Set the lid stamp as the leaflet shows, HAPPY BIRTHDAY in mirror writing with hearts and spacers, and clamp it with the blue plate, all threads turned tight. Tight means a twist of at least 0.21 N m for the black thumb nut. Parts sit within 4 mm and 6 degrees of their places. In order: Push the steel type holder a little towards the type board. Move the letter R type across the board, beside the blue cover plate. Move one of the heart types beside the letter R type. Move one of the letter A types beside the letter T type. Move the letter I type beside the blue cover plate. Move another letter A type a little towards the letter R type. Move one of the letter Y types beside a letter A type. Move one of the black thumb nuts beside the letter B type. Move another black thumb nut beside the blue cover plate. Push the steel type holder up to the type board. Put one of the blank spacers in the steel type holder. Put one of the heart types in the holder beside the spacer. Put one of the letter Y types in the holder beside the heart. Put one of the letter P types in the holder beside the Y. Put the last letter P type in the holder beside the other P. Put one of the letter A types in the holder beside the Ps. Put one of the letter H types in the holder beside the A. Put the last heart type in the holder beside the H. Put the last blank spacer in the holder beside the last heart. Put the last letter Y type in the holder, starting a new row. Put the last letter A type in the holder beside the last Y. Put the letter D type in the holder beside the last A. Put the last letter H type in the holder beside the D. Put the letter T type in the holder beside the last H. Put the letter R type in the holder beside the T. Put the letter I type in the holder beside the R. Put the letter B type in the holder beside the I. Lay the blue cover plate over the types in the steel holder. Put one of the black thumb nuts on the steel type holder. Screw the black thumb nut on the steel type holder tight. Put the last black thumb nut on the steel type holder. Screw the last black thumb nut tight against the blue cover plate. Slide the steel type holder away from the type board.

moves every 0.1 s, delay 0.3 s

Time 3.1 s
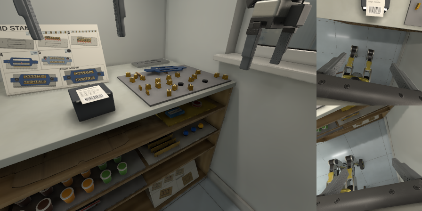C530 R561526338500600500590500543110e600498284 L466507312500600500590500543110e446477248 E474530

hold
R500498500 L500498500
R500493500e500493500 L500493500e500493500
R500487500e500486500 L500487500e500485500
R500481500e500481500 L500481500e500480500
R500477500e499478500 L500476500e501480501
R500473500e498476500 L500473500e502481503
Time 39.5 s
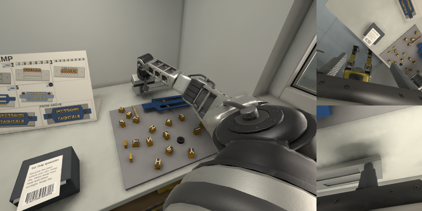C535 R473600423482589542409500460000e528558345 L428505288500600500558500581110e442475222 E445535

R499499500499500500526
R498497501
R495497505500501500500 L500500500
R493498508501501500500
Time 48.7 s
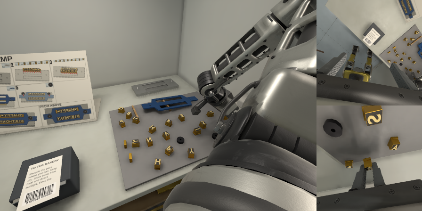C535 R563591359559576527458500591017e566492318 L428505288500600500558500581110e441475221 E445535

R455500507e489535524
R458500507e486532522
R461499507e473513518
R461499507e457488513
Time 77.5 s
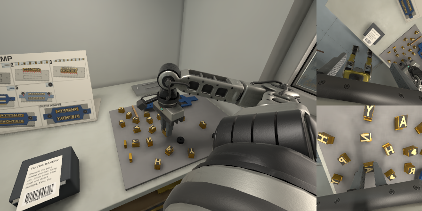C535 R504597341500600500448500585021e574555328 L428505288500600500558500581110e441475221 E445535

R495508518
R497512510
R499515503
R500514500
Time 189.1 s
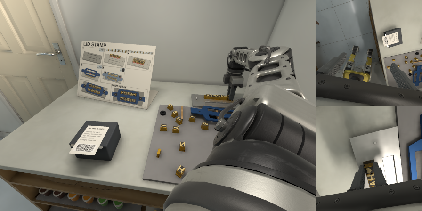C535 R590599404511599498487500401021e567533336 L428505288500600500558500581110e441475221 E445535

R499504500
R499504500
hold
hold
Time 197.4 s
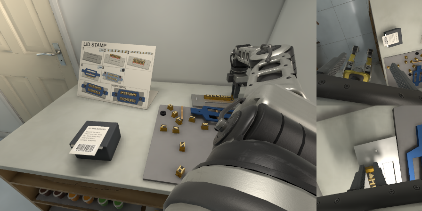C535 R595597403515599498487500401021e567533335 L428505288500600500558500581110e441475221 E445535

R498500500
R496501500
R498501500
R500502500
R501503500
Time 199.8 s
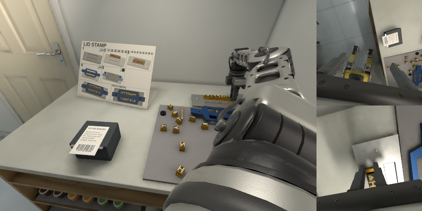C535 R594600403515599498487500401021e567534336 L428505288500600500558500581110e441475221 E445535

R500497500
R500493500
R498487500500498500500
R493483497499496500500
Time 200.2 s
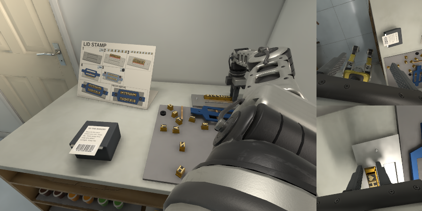C535 R594600403515599498487500401033e567534336 L428505288500600500558500581110e441475221 E445535

R485483492499492500500
R473488485498487502500
R464492479497482503500
R456497474497478503500
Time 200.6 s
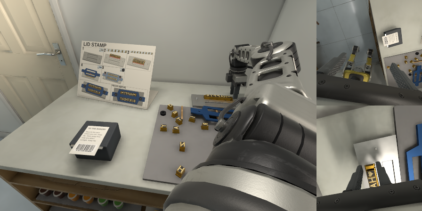C535 R593596403515599498490500401033e568529335 L428505288500600500558500581110e441475221 E445535

R450500471497475503500
R447500470497473503500
R447500470497473503500
R447500470497473503500
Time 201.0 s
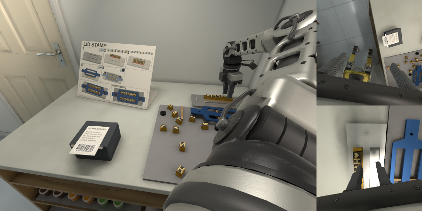C535 R578592395513599499515497401033e572513327 L428505288500600500558500581110e441475221 E445535

R447500471497473504500
R447500471497474504500
R448501471498474503500
R448501471499473503500
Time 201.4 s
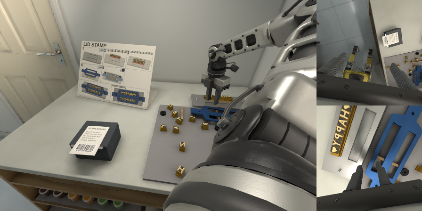C535 R559592383510599499548494412033e573505322 L428505288500600500558500581110e441475221 E445535

R448501471499473503500
R448502471498474503500
R449504471498474503500
R452506473499475503500
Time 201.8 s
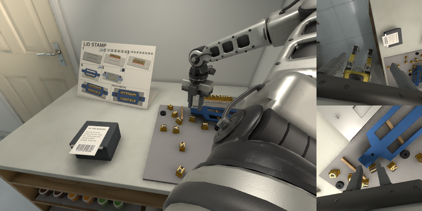C535 R533592369506600500582495442033e573504322 L428505288500600500558500581110e441475221 E445535

R457508476500478503500
R469507482500485502500
R482505489500491501500
R492502495
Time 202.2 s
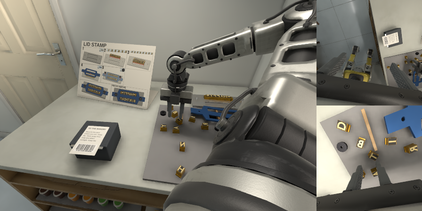C535 R511593357502600500598498478033e570511328 L428505288500600500558500581110e441475221 E445535

hold
R500500500500500500500
hold
R500501500
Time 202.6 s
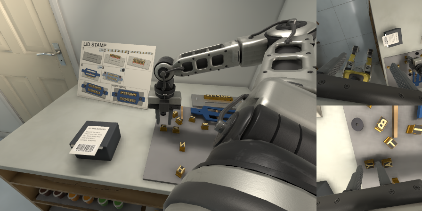C535 R502596352500600500600500494033e568520333 L428505288500600500558500581110e441475221 E445535

R500506500
R500510499
R500513499
R500512500
R500508500
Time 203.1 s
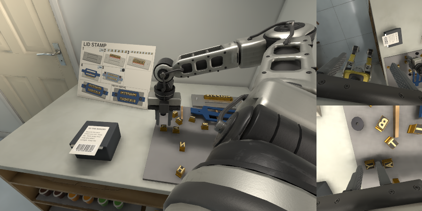C535 R502597352500600500600500494033e568521333 L428505288500600500558500581110e441475221 E445535

R500504500500500500479
R500501500
hold
hold
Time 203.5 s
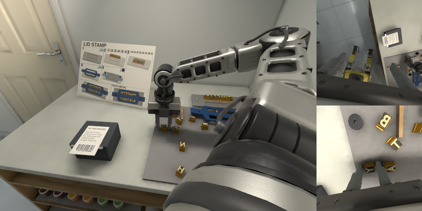C535 R502601351500600500600500494031e568523334 L428505288500600500558500581110e441475221 E445535

R500498500
R500490500
R500481500
R501476501
R504476503500503500500
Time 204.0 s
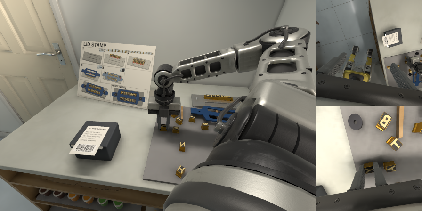C535 R502601351500600500600500494021e568523334 L428505288500600500558500581110e441475221 E445535

R513481510500510500500
R523487518500519500500
R534494526500528500500
R542498532500534500500
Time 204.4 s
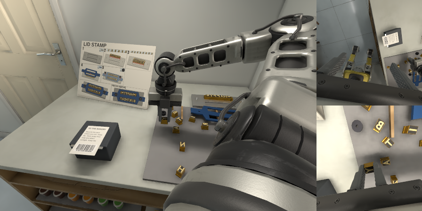C535 R503591352500600500600500491021e569517332 L428505288500600500558500581110e441475221 E445535

R546500535500537500500
R547500536500538500500
R547500536500539499500
R546500536500539499500
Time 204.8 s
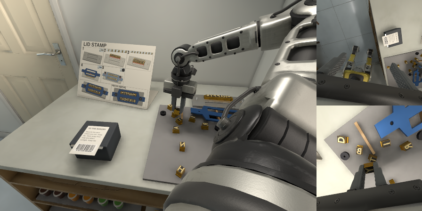C535 R519589364500600500586500449021e572508325 L428505288500600500558500581110e441475221 E445535

R546500536501538499500
R546500535501537500500
R544502533500535500500
R538504529500531499500
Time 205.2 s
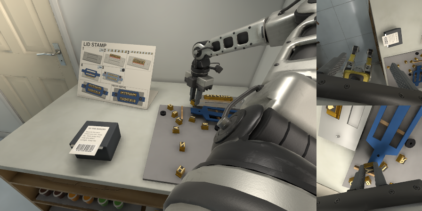C535 R539589380500600499544499410021e573506323 L428505288500600500558500581110e441475221 E445535

R527508521500523499500
R517511513501514500500
R508514506501506500500
R502515502
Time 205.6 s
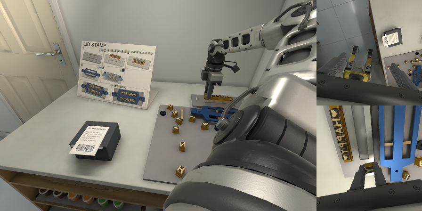C535 R555590392500600499500499400021e572510326 L428505288500600500558500581110e441475221 E445535

R499513500
R499510500
R500505499
hold
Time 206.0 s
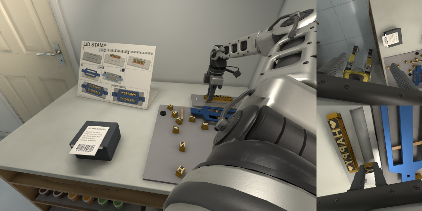C535 R560596395500600500487500401021e571515329 L428505288500600500558500581110e441475221 E445535

hold
hold
R500501500
R500502500
R499503500
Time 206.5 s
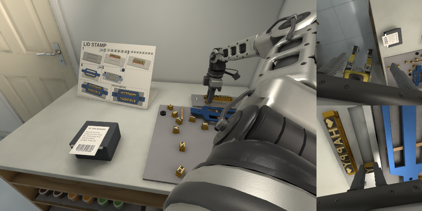C535 R560598395500600500487500401021e571516329 L428505288500600500558500581110e441475221 E445535

R499503500
R499503501
R498502502
R497501502
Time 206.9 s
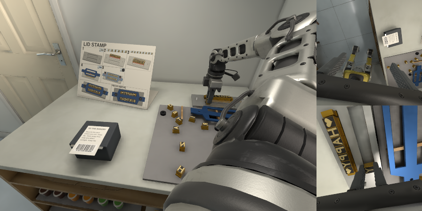C535 R559599395500600500487500401021e571516330 L428505288500600500558500581110e441475221 E445535

R497501501
R498502501
R499504500
R499504500500500500500
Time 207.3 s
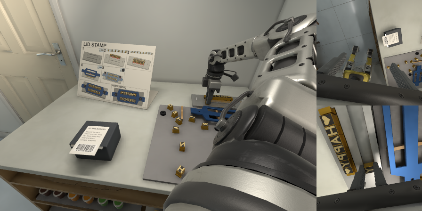C535 R559600395500600500487500401021e571517330 L428505288500600500558500581110e441475221 E445535

hold
hold
R500500500
hold
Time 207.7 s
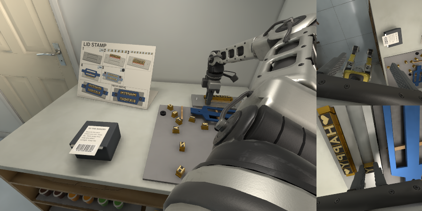C535 R559601395501600500487500401021e571517330 L428505288500600500558500581110e441475221 E445535

hold
hold
R500500500500500500512
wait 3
R500498500
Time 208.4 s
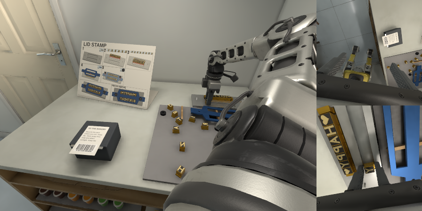C535 R559601395500600500487500401034e571517330 L428505288500600500558500581110e441475221 E445535

R499492500
R497487499500498500500
R494483495500495500500
R489483488500488500500
R479487477500477500500
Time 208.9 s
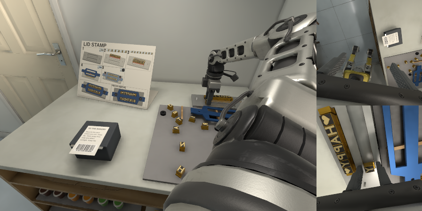C535 R559600395500600500487500401033e571517330 L428505288500600500558500581110e441475221 E445535

R470492468500468500500
R464497462500463500500
R461499459499460500500
R460500458499458501500
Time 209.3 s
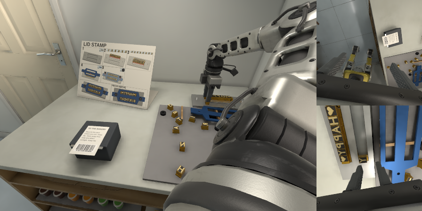C535 R555593392501600500500500400033e572510326 L428505288500600500558500581110e441475221 E445535

R460501459499458501500
R461502459499459500500
R462504459500460500500
R464507461500462500500
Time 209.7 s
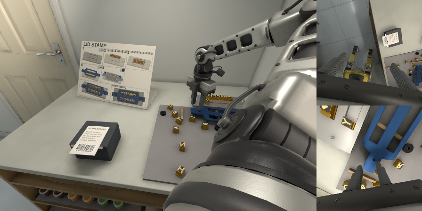C535 R537592373500600500561500421033e574504321 L428505288500600500558500581110e441475221 E445535

R469508467499468501500
R478507478499477500500
R488505487500487500500
R495502494500495500500
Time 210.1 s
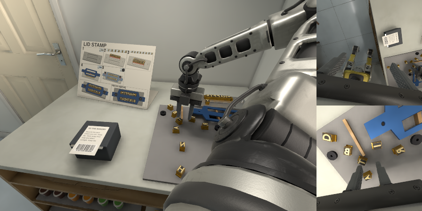C535 R520594356501600501595500469033e574504321 L428505288500600500558500581110e441475221 E445535

hold
hold
hold
hold
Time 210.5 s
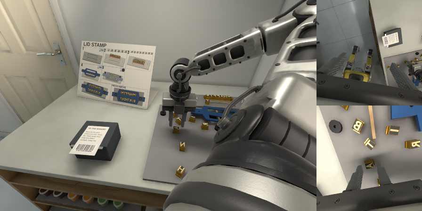C535 R514596349501600500600499492033e573507324 L428505288500600500558500581110e441475221 E445535

R500505500
R500510500500499500500
R500513500
R500513499
R500509499
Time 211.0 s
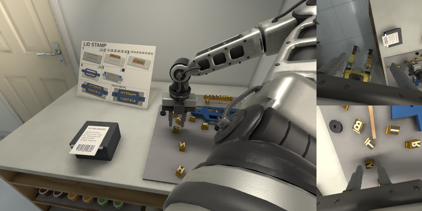C535 R514596349500600500600500492033e573508324 L428505288500600500558500581110e441475221 E445535

R500504500500500501479
hold
R500500500500500500500
R500500500
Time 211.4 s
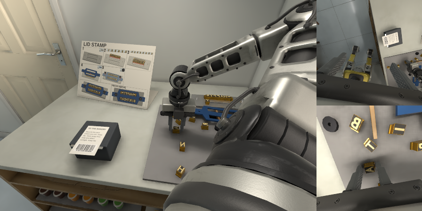C535 R514601349501600500600499493033e572510326 L428505288500600500558500581110e441475221 E445535

R500498500
R500491500
R500482500
R501477501500501500500
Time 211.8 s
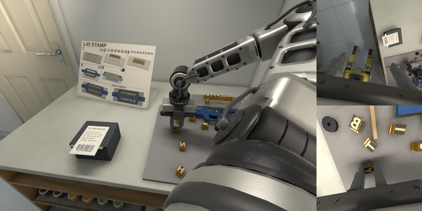C535 R514602349500600500600500493021e572510326 L428505288500600500558500581110e441475221 E445535

R503477503500503500500
R510481509500509500500
R518487517500517500500
R529494527499527500500
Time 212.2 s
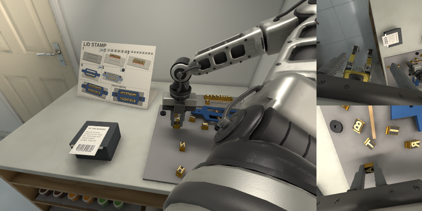C535 R514595349500600500600500492021e573507324 L428505288500600500558500581110e441475221 E445535

R536498534500534500500
R540500537500537500500
R540500537500538499500
R540500537500538499500
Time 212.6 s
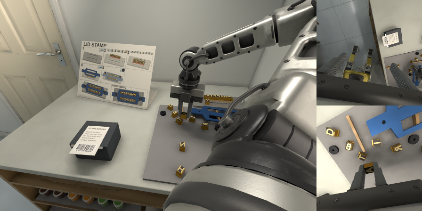C535 R522589356500600500595500468021e575503319 L428505288500600500558500581110e441475221 E445535

R541500537501538499500
R541500537501537500500
R540500537501537500500
R538502535500535500500
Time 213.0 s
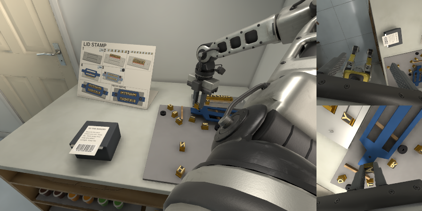C535 R541589374500600499557499418021e575502319 L428505288500600500558500581110e441475221 E445535

R534503532500532499500
R525506524500524499500
R516509515501515499500
R507513507
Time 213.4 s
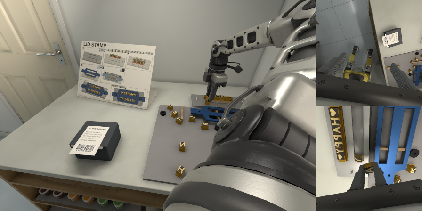C535 R556590388499600499512500401021e574507323 L428505288500600500558500581110e441475221 E445535

R502515502
R500514500500500500500
R500510500
R500505500
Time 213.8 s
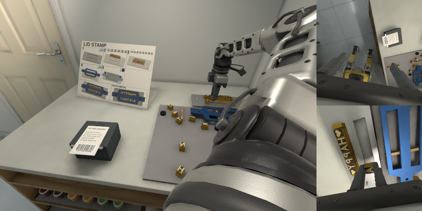C535 R564594395500600500487500401021e572513328 L428505288500600500558500581110e441475221 E445535

hold
hold
hold
R500500499
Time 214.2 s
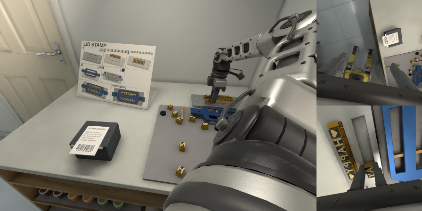C535 R564598395500600500487500401021e572515329 L428505288500600500558500581110e441475221 E445535

R500502499
R499503499
R499504500
R499503501
R498501503
R497500502
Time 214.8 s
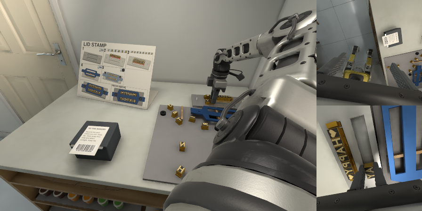C535 R564599394500600500487500401021e572515329 L428505288500600500558500581110e441475221 E445535

R496500501
R497502500
R499503500
R499503500
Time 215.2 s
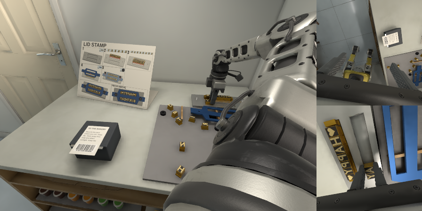C535 R563600395501600499487499401021e571516330 L428505288500600500558500581110e441475221 E445535

hold
hold
R499501500500500501512
hold
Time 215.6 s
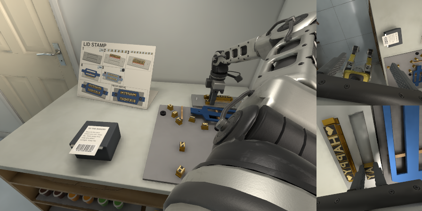C535 R563601395501600500487500401021e571517330 L428505288500600500558500581110e441475221 E445535

hold
hold
R500497500
R500491500
R498486499500502500500
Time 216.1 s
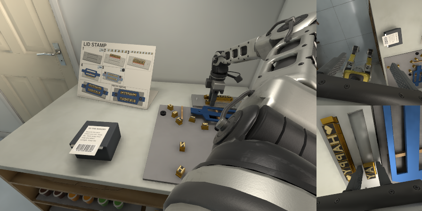C535 R563601395500600500487500401033e571517330 L428505288500600500558500581110e441475221 E445535

R495483499500506500500
R489485498500515500500
R481489497500525500500
R473494495500534500500
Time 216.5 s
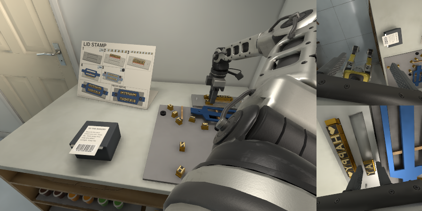C535 R562597395500600500485500401033e572515329 L428505288500600500558500581110e441475221 E445535

R468498494500539500500
R467500494500542500500
R467500494499543500500
R467500495500543500500
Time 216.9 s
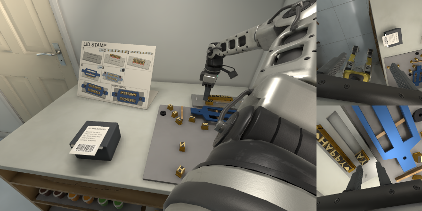C535 R555593393500600500453500412033e570510328 L428505288500600500558500581110e441475221 E445535

R466500495500543500500
R466500494500543501500
R467500494500543501500
R467500494500543500500
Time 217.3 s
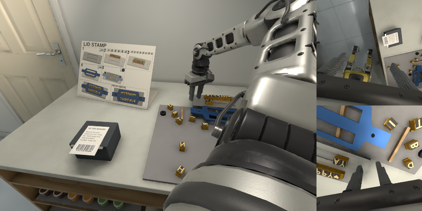C535 R538593391501600500407501463033e564507330 L428505288500600500558500581110e441475221 E445535

R466502494500543500500
R467504494500542500500
R470506494500540501500
R476506496500532501500
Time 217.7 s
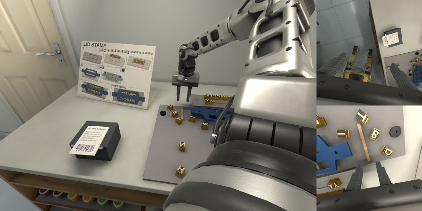C535 R526593388500600500402500518033e556503333 L428505288500600500558500581110e441475221 E445535

R483504498500522500500
R490502499500512500500
hold
R500500500500501501500
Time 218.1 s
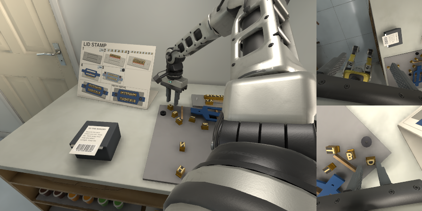C535 R512595386500600500429500570033e545500336 L428505288500600500558500581110e441475221 E445535

hold
R500500500500500500500
R501502500
R502507499
